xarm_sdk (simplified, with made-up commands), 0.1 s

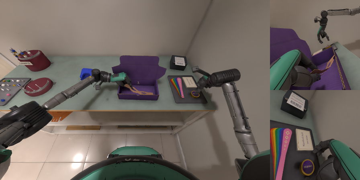R 480 -395 864, 2 1 -100, 82 -57 1, 67, tips 15 6 125, 23 88 125, 7 88 125, -10 40 67, -21 39 60. L 513 31 840, -9 -63 -77, -14 78 -62, 0, tips 15 -40 125, 18 -53 126, 6 -45 63, -10 -43 56, -22 -42 51. Base. Head 0 46. Camera 127 0 1303, 61 0 -79, 0 -100 0
right.set_servo_cartesian([479.6, -394.6, 864.1, 179.3, -0.9, 55.0])
right.set_gripper_position(593)
right.move_thumb(15.5, 5.8, 124.6)
right.move_index(23.4, 87.8, 125.5)
right.move_middle(6.7, 87.7, 125.1)
right.move_ring(-10.0, 39.9, 66.6)
right.move_little(-21.1, 38.9, 59.5)
left.set_servo_cartesian([512.5, 31.5, 840.4, -141.4, -8.8, -176.9])
left.set_gripper_position(0)
left.move_thumb(14.8, -40.0, 125.3)
left.move_index(18.4, -52.9, 126.2)
left.move_middle(6.3, -45.3, 62.6)
left.move_ring(-10.0, -42.9, 55.9)
left.move_little(-21.8, -41.7, 50.5)
base.move(0.0, 0.0, 0.0)
head.move(0.0, 46.0)

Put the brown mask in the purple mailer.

right.set_servo_cartesian([479.8, -394.4, 863.7, 179.3, -0.8, 55.1])
right.set_gripper_position(591)
right.move_thumb(15.5, 5.9, 124.7)
right.move_index(23.4, 87.6, 125.5)
right.move_middle(6.6, 88.3, 125.1)
right.move_ring(-10.1, 40.0, 66.3)
right.move_little(-20.8, 38.9, 59.6)
left.set_servo_cartesian([512.0, 30.3, 840.1, -140.9, -8.8, -175.5])
left.move_thumb(17.0, -60.2, 117.6)
left.move_index(19.8, -32.7, 117.7)
left.move_middle(6.3, -44.4, 62.7)
left.move_ring(-10.1, -43.2, 55.7)
left.move_little(-21.5, -41.7, 50.5)
base.move(0.0, -0.1, 0.0)
head.move(0.1, 45.9)
